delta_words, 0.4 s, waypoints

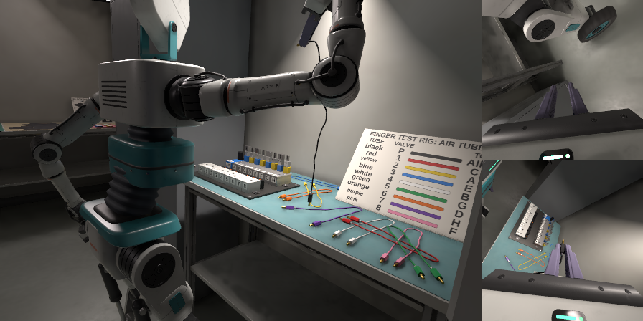R 179 -176 886, -9 57 81, 52 -67 53, 12. L -519 694 1152, 48 85 21, -80 52 -29, 30. Base. Camera 1207, 1 21 98, 100 -5 0

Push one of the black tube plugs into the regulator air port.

R right 0 close 12 L right 0 B500500500
